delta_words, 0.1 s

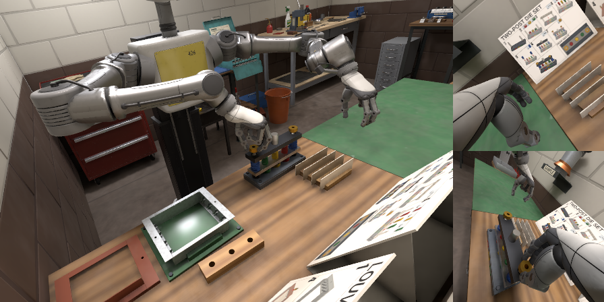R 33 395 640, 1 100 2, 99 -1 -15, 20, tips 15 30 134, 27 66 136, 8 67 135, -11 46 60. L 383 401 757, 0 100 0, -50 0 87, 60, tips 12 -13 134, 25 -88 136, 7 -89 135, -11 -43 71. Base. Camera 534, -7 53 85, 99 13 0

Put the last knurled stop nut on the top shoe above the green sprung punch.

R right 1 down 4 close 15t504533486i495479492m498485493r500500500 L right 0 open 1t500500500i500500500r500500499 B500500500
